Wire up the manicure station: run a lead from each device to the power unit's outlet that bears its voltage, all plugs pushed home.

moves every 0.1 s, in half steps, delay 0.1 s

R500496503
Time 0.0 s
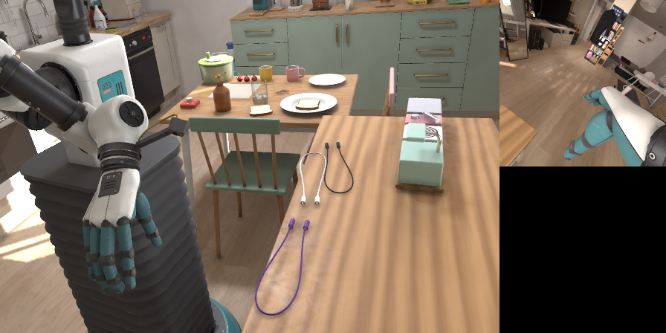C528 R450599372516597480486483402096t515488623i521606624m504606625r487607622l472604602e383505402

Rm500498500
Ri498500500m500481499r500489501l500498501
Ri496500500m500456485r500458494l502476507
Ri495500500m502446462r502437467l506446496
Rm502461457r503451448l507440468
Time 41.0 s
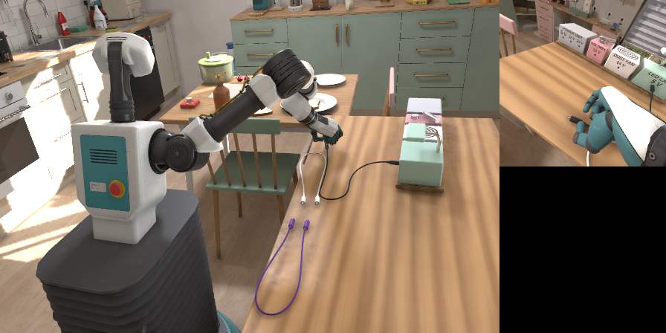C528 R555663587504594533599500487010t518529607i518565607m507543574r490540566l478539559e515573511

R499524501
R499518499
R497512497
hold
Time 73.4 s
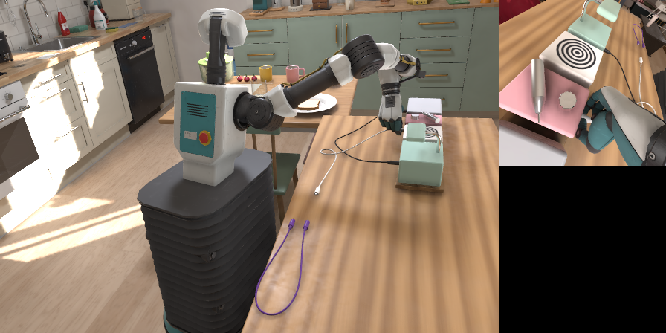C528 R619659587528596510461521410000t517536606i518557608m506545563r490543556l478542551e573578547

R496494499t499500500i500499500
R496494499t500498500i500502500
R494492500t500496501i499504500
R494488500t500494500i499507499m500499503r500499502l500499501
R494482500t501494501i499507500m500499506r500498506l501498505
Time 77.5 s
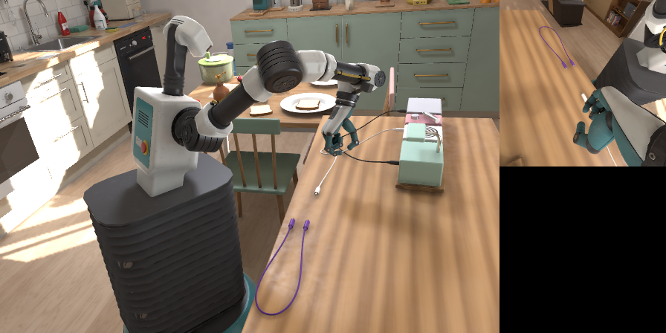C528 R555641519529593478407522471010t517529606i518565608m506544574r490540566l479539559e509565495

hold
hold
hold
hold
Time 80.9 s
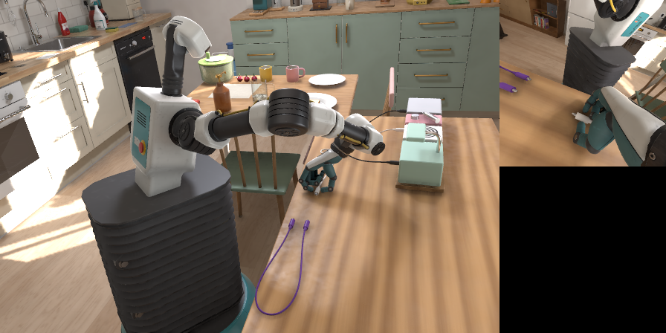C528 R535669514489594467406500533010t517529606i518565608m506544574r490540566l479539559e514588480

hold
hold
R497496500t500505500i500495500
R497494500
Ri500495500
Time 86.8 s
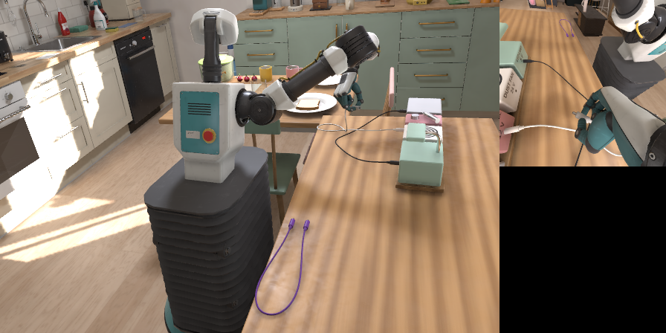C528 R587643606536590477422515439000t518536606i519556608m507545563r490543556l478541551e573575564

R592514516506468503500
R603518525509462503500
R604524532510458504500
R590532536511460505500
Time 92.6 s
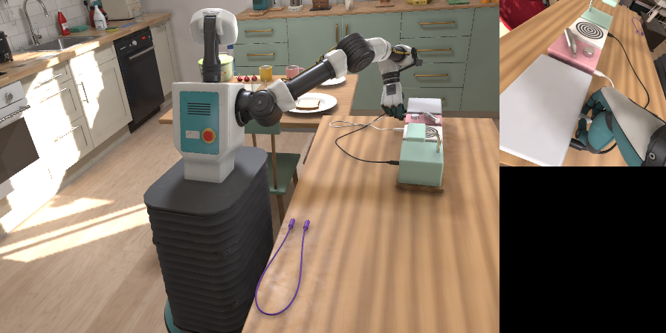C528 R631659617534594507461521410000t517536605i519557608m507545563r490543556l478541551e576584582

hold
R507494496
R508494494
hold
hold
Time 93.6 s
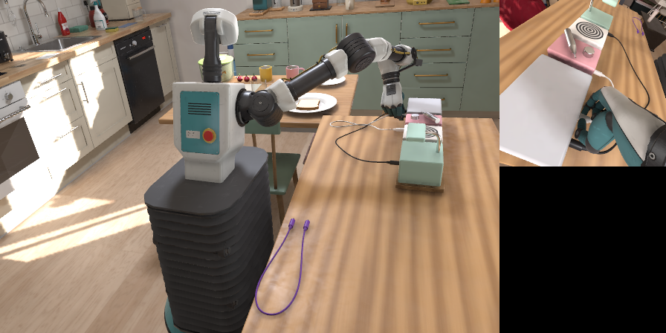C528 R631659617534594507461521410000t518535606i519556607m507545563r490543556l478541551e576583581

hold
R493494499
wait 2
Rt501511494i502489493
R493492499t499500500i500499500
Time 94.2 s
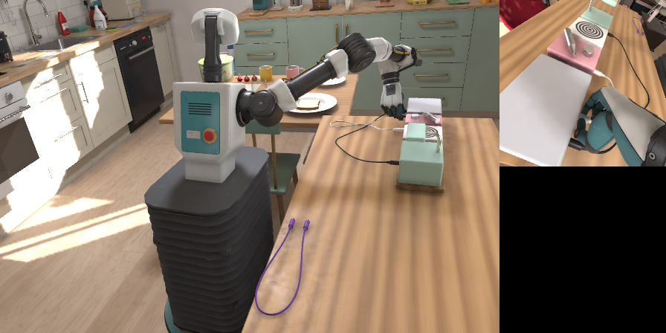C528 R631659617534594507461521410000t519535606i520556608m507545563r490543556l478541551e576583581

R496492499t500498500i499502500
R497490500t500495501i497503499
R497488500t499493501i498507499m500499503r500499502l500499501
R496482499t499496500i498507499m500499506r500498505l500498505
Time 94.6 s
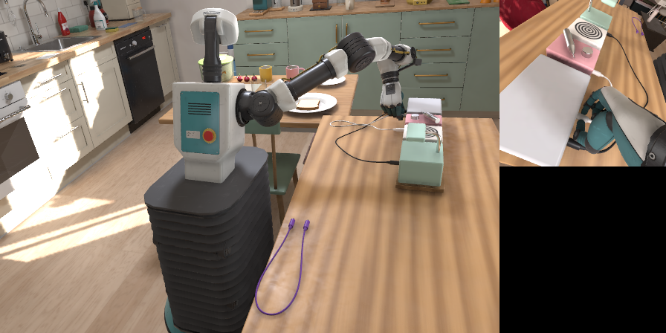C528 R630658618534594507461521410008t519530607i518561608m507544564r490543556l478541551e576583581

R496474499m500500506r500499504
R493464499t499501499i500501500m500500506r500498506
R492456500m500500505l501500502
R492454500m500500504r500499504
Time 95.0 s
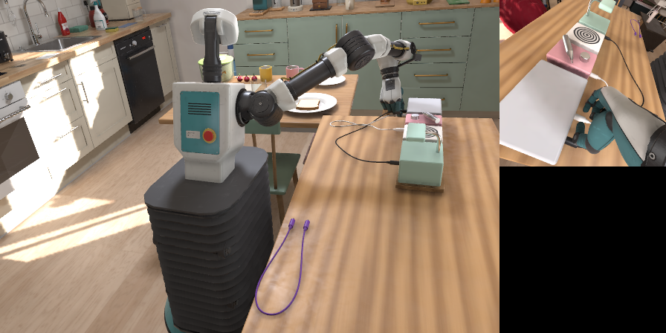C528 R630652618534594507461521410011t518529606i518565607m507544572r490540563l478539556e575580580

R493458502l500500502
R494468500r500500502l500500502
R496480499
Rl501500502
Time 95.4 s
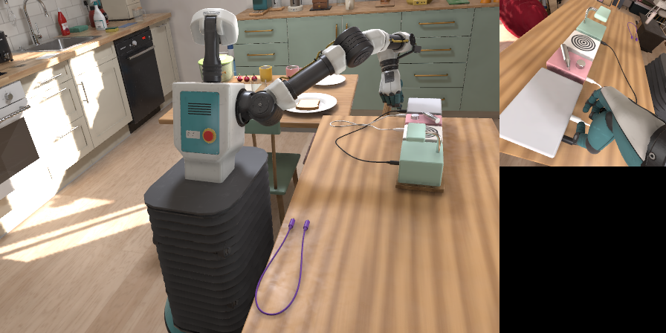C528 R629646618534594507461521410011t517529606i518565607m507544574r490540566l478539558e574578580

Rm500500501
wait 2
R492488512498492496500
R488480524500482492500
R484470537500474486500
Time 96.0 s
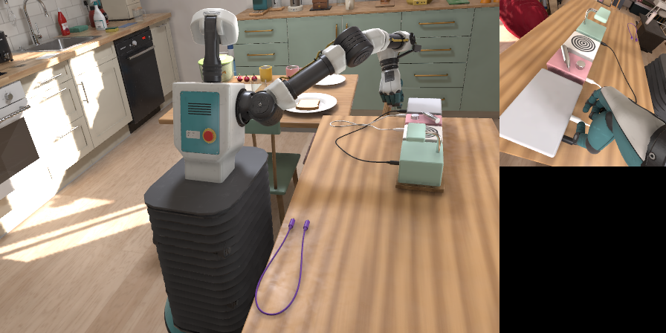C528 R629646620535593508464521409011t517529606i518565607m507544574r490540566l479539560e572576581

R486466541500470483500
R488466541500468483500
R490470537500470486500
R491476530500474489500
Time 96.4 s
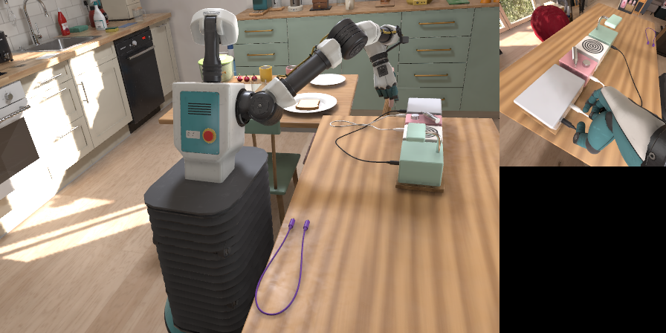C528 R627640628542589515486523404011t517529606i518565607m507544574r490540566l479539560e568570583

R491478524501480490500
R495486514501488493500
hold
hold
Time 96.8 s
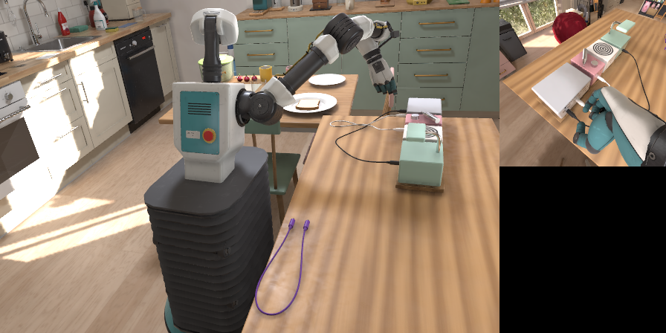C528 R626637633545587521499524403011t517529606i518565607m507544574r490540566l479539560e566568583

hold
hold
B499500500
B495501500
B489502501
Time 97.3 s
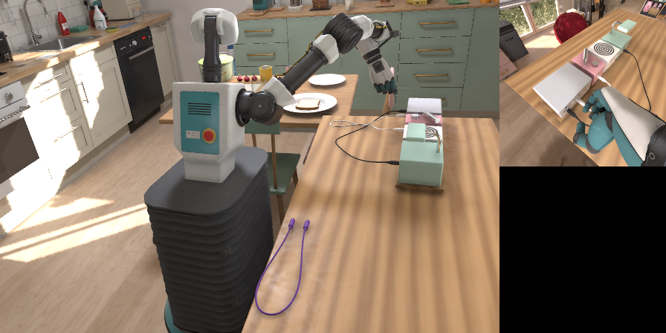C528 R626637632545587521499524403011t517529606i518565607m507544574r490540566l479539560e566568582

B482503501
B475504501
B469504501
B465505502
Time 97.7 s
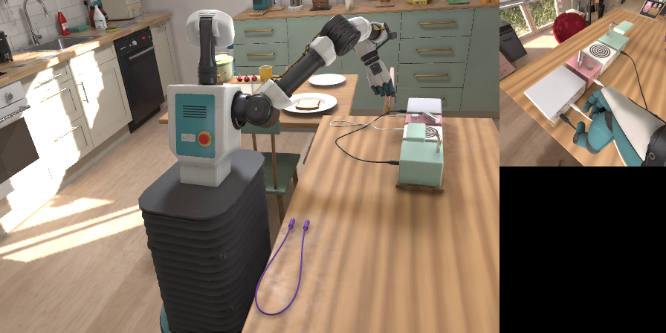C528 R621637624545587521499524403011t517529606i518565607m507544574r490540566l479539560e561567574

B459506502
B454507502
B449507503
B445508503
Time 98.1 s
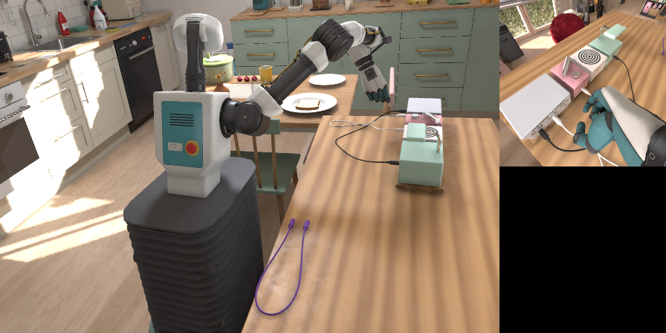C528 R611637609545587521500524403011t517529606i518565607m507544574r490540566l479539560e552567559

B441509503
B436510503
B433510503
B431510503
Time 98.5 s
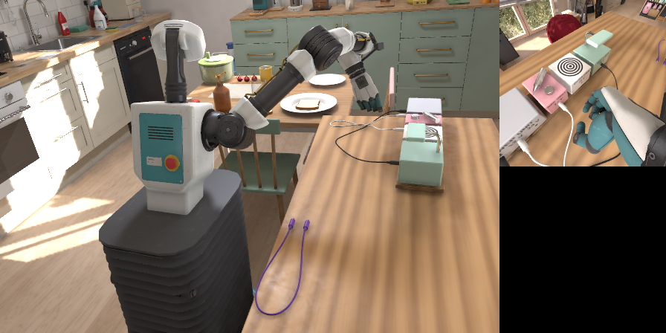C528 R598637588545587522501524403011t517529606i518565607m507544574r490540566l479539560e539567537

B429511503
B427511504
B425511504
B423511504
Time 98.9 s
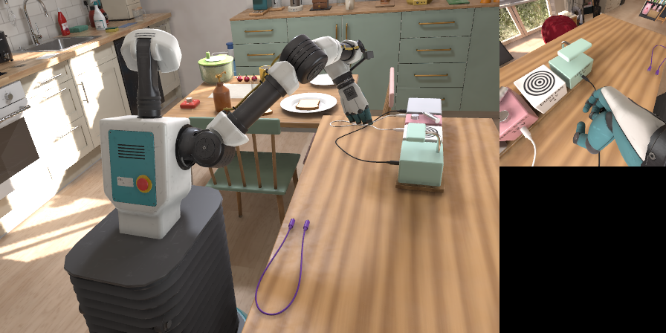C528 R583637563545587522502524403011t517529606i518565607m507544574r490540566l479539560e524568511

B423511503
B423511504
B423512504
B425512504
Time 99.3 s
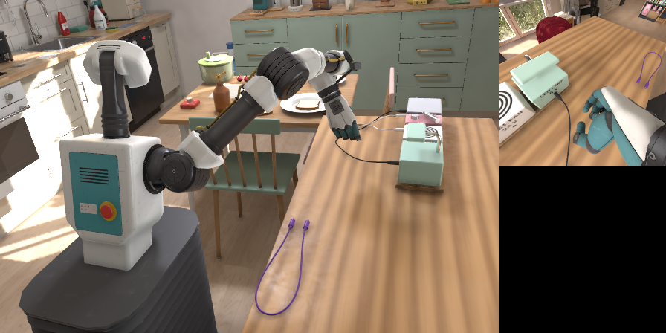C528 R567637536544587523503524403011t517529606i518565607m507544574r490540566l479539560e509568484

B427511503
B429510503
B430510503
B435510504
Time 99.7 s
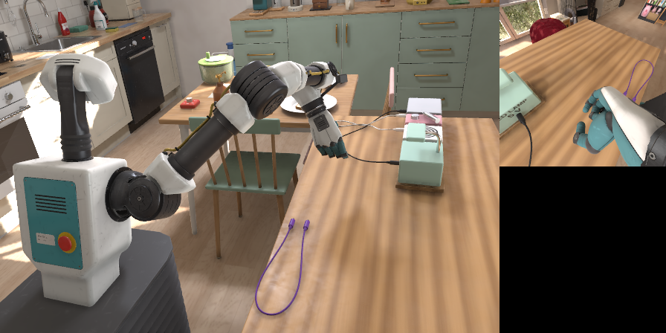C528 R553637511544587523503524403011t517529606i518565607m507544574r490540566l479539560e495568458

B438509504
B442509503
B446508502
B451507502
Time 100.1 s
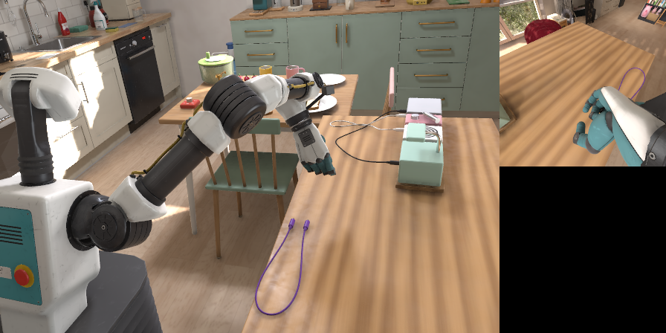C528 R541637490544587523504524403011t517529606i518565607m507544574r490540566l479539560e484568437

B455506502
B461506502
B466506502
B472505502
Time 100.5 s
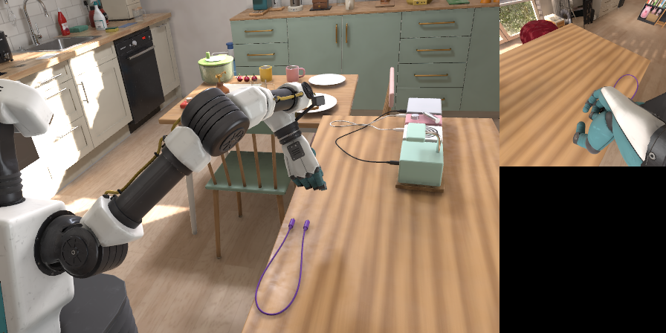C528 R533637476544587524505524403011t517529606i518565607m507544574r490540566l479539560e476568423

B478503501
B485502501
B490501500
hold
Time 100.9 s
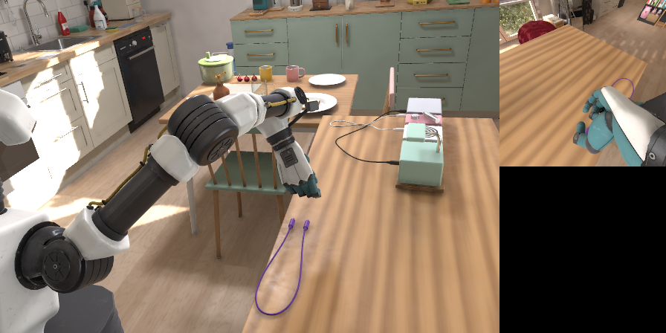C528 R529637470544587524505524403011t517529606i518565607m507544574r490540566l479539560e473568417

hold
hold
hold
hold
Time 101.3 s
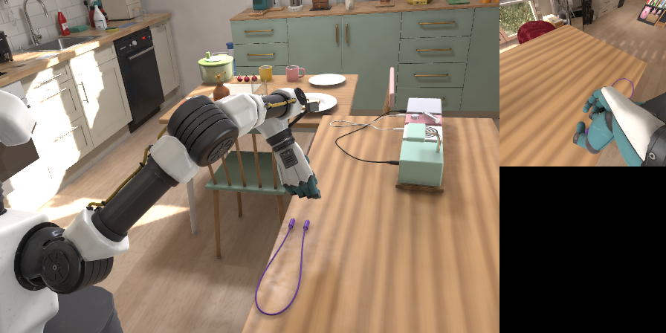C528 R529637470544587524505524403011t517529606i518565607m507544574r490540566l479539560e473568416

hold
hold
hold
R493502499497488500500
R489510497493476502500
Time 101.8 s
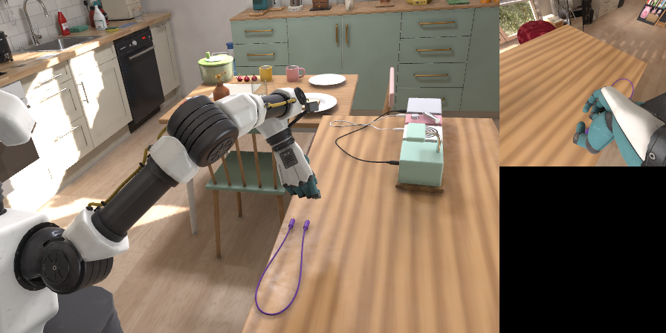C528 R529637470544587524506524403011t517529606i518565607m507544574r490540566l479539560e473567416

R482518496490462502500
R477524498487454502500
R473530499484446502500
R472534498484442502500
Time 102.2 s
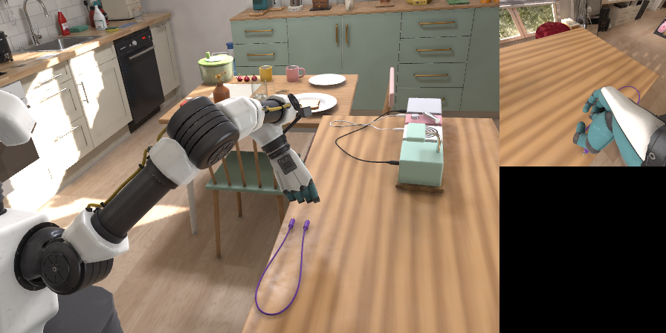C528 R526642470536589528531517406011t517529606i518565607m507544574r490540566l479539560e473567411

R469534498484438502500
R467534500483438500500
R467534500483440500500
R469534501483442500500
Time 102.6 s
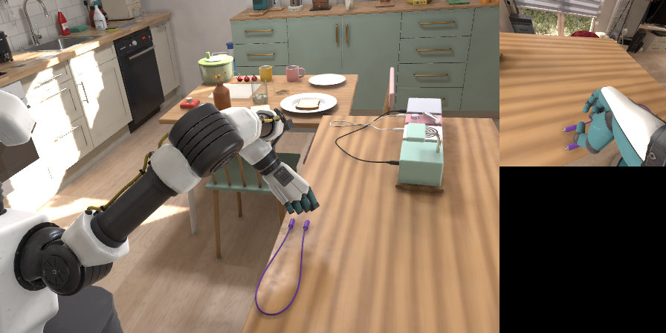C528 R520649470522593530567508426011t517529606i518565607m507544574r490540566l479539560e476568404

R470530502486448500500
R473526502487454499500
R476520502490462499500
R480516501493468499500
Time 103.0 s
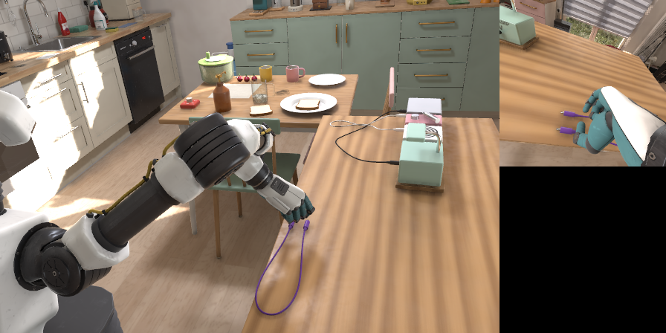C528 R514656470512596526588502453011t517529606i518565607m507544574r490540566l479539560e478571400

R484512502496476499500
R489508500497484500500
R493502499497492500500
R496498499
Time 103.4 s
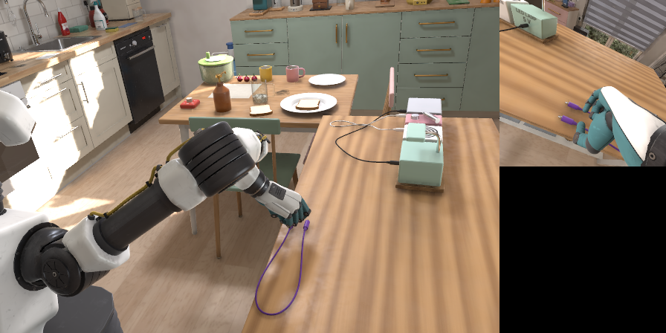C528 R511659471508597525594500467011t517529606i518565607m507544574r490540566l479539560e479573398

hold
hold
R500504514
R504514528
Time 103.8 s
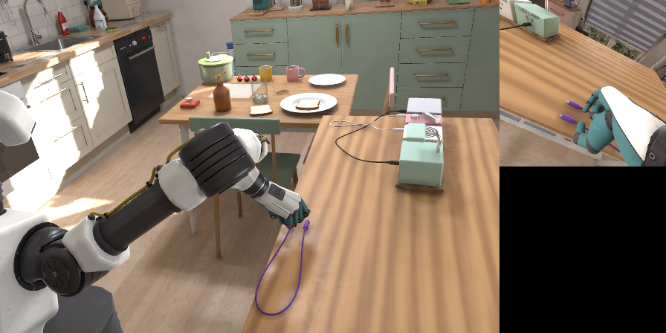C528 R511659471508597524594500467011t517529606i518565607m507544574r490540566l479539560e479572400

R504526534
R502532527501500499500
R495530514
R487524505
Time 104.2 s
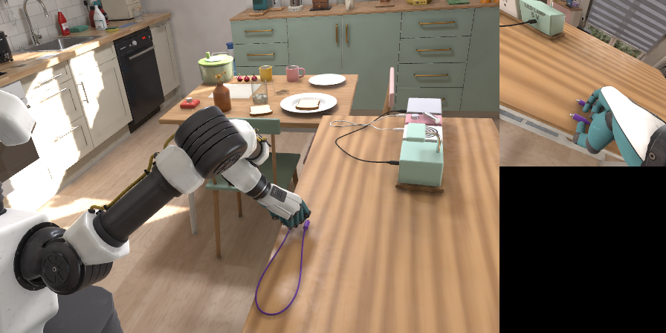C528 R512666477509597524594500467011t517529606i518565607m507544574r490540566l479539560e476571411

R486518500
R492512500
hold
R497498500
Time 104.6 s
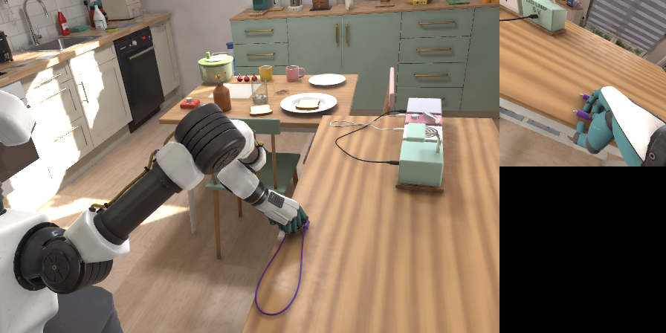C528 R511669477509596525594500467011t517529606i518565607m507544574r490540566l479539560e476571414

hold
hold
Rt500500501
Rt500504501i500495501
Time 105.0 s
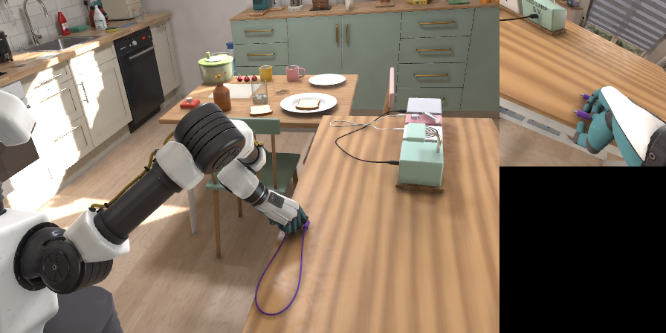C528 R511669478509596525594500467010t517529606i518565607m507544574r490540566l479539560e475571414

R500496497i500495500
R500496497t500504500i501495500
Ri501495500
R499496499t500502500i501495500
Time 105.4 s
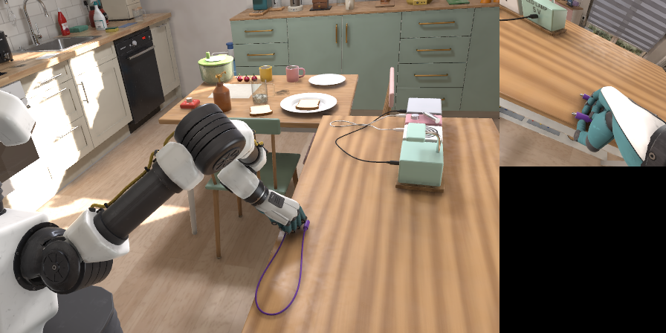C528 R511669477509597525594500467003t518533606i518559608m507544574r490540566l479539560e476571414

Rt500498499i500499499
Rt501508495i501492494m500500498r500500498l500500498
Rt502517490i503485489m500500497r500500497
Rt503521487i504482487m500500497r500500497l500500497
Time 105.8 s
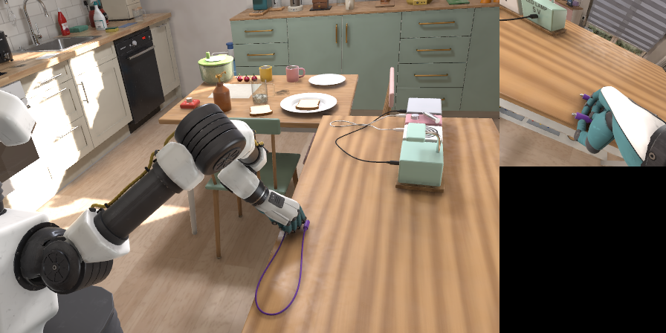C528 R511669477509597525594500467001t518535605i519557606m507544573r490540564l479539558e476571414

Rt503519488i504482488m500500497r500500497
R499480499t502516491i503484491m500500497r500500497l501501497
R499456499t501512494i502487494m500500497r500500497
R500426497503506500500t500508496i501491496m500500497r500500497l501501498
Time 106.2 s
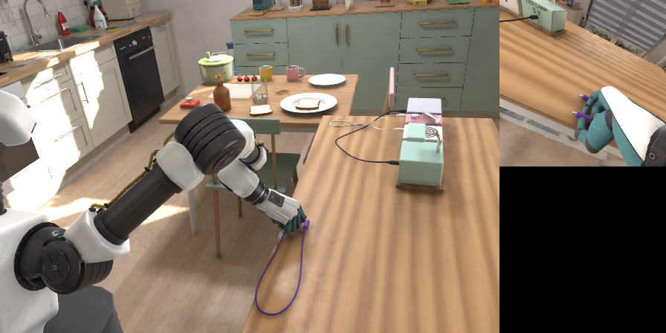C528 R511666477509597525594500467000t518536605i519557607m507544569r490540561l479540555e475570412

R504406496507514501500m500500497r500501497l500500498
R512402490513530501500m500500497l500500498
R519416482518544504500
R522440480520552505500t501510495i502489494m500500497r499501498l500501498
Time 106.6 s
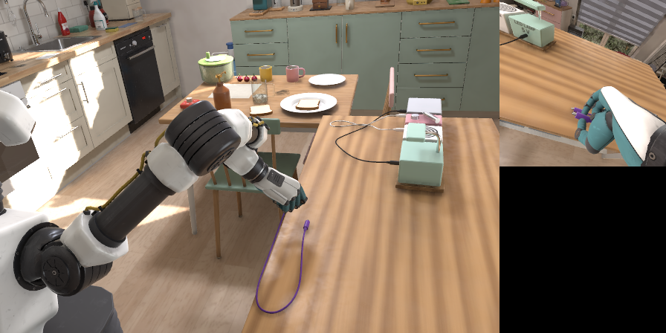C528 R513649476513594530587504451000t518535606i519557607m507544565r490541558l479540552e474566404

R522460477518554504500m500501498
R518476475517550502500m500501498r500501499
R513484474513544501500r500502499
R511490477511536503500
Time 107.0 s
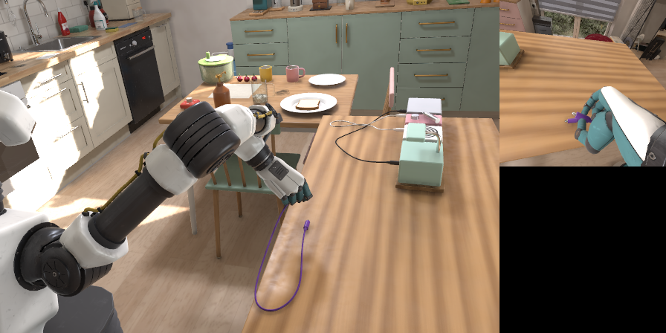C528 R518643471522591535565513426001t518535606i519556607m507545563r490542556l479541551e474566402

R509492481507530501500
R505494486506520500500
hold
hold
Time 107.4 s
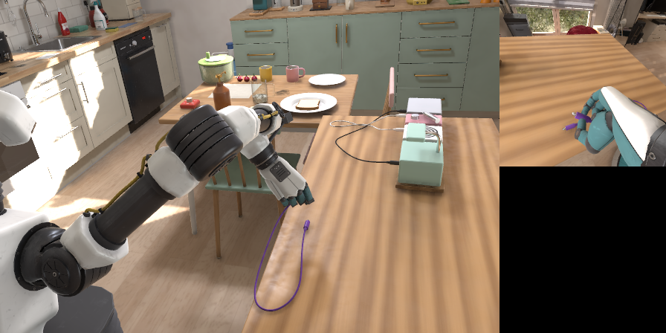C528 R520642469527590535554517417001t518535606i519556607m507545563r490543556l478541551e475567402

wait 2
B502500500
B505499500
B509498500
B512497500
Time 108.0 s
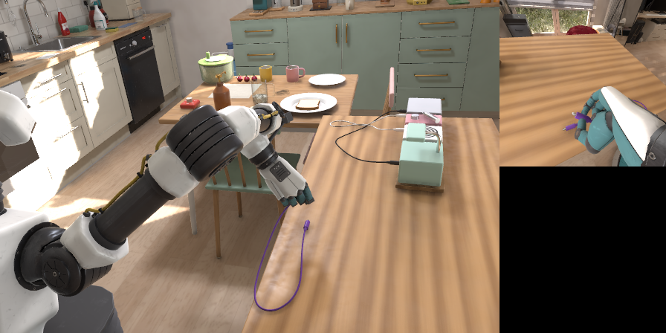C528 R520642470527590536554517417001t518535606i519556607m507545563r490543556l478541551e476567403

B516497500
B519496499
B523496499
B526495500
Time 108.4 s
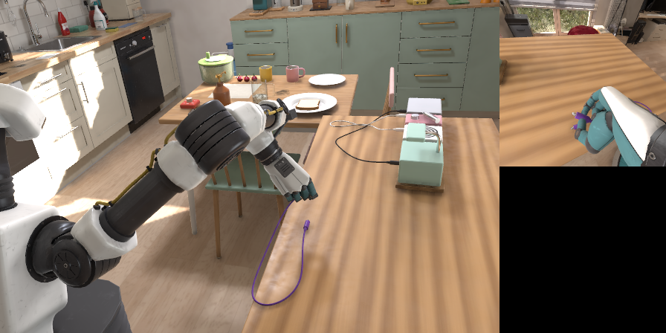C528 R524642476527590535554517417001t518535606i519556607m507545563r490543556l478541551e479567410

B529495500
B531494500
B535493499
B537492499
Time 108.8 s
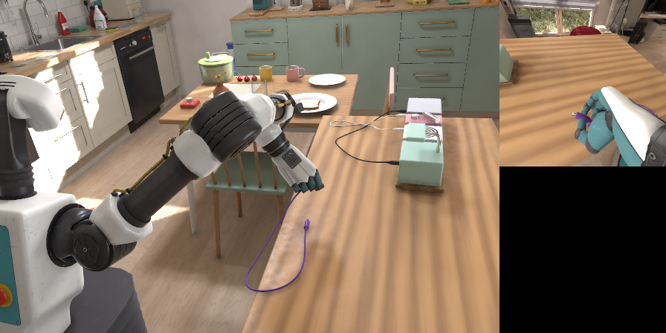C528 R530642487527590535554517417001t518535606i519556607m507545563r490543556l478541551e486567422

B540492499
B542492500
B545492499
B546491499
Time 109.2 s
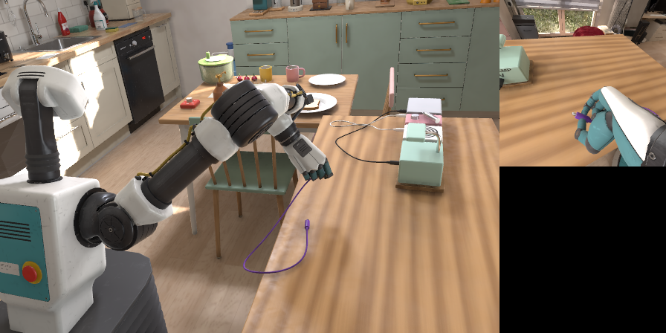C528 R538642501527590535553517417001t518535606i519556607m507545563r490543556l478541551e494567437

B549490499
B551490500
B552490499
B552490499
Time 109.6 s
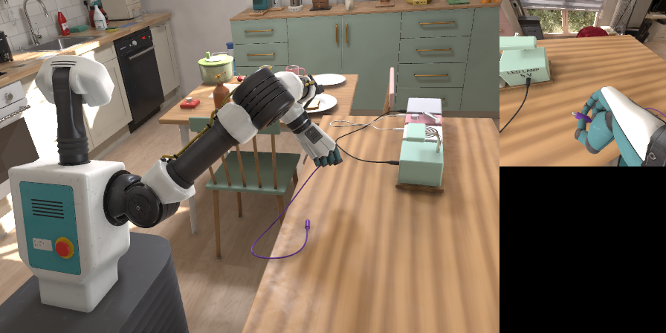C528 R548643519527590535553517417001t518535606i519556607m507545563r490543556l478541551e504567455

B554490499
B555490499
B554489499
B555489500
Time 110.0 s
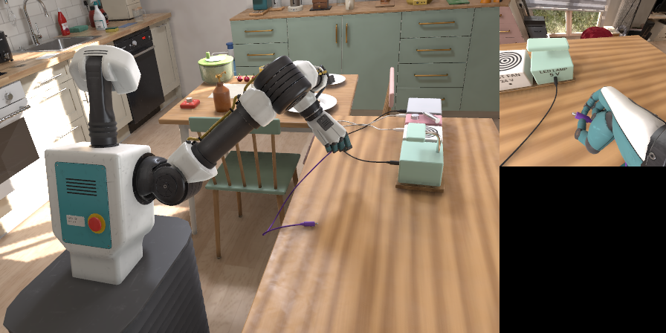C528 R559643539527590535553517417001t518535606i519556607m507545563r490543556l478541551e515567475

B555489500
B555489499
B555489499
B554490499
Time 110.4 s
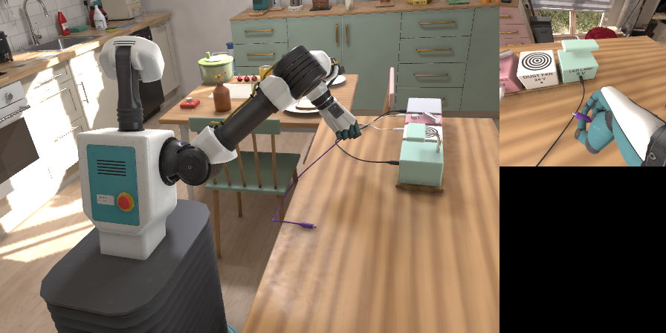C528 R571642559527590535553517417001t518535606i519556607m507545563r490543556l478541551e526567495

B553490499
B551490499
B551490499
B550490499
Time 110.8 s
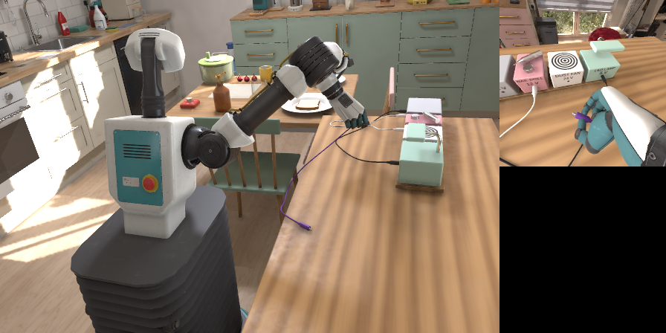C528 R581642578527590535553517417001t518535606i519556607m507545563r490543556l478541551e537567513

B548491499
B546491499
B544491499
B541492500
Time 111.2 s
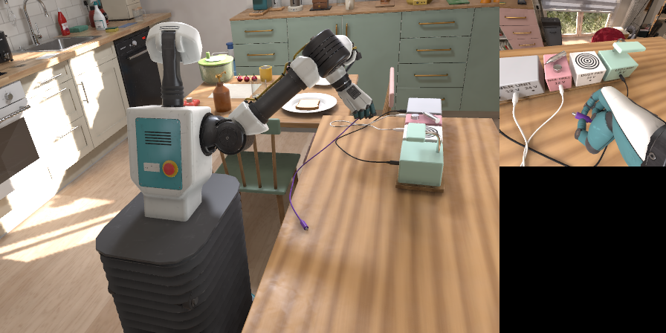C528 R592642595528590535552517416001t518535606i519556607m507545563r490543556l478541551e547567530

B539493500
B536493500
B533493499
B530494499
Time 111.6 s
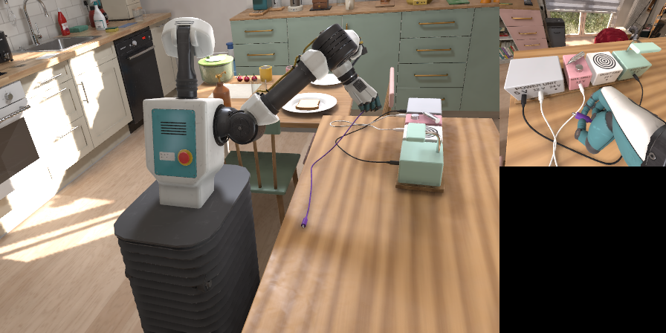C528 R599642609527590535552516416001t518535606i519556607m507545563r490543556l478541551e554567544

B528495499
B525495500
B521496500
B518496500
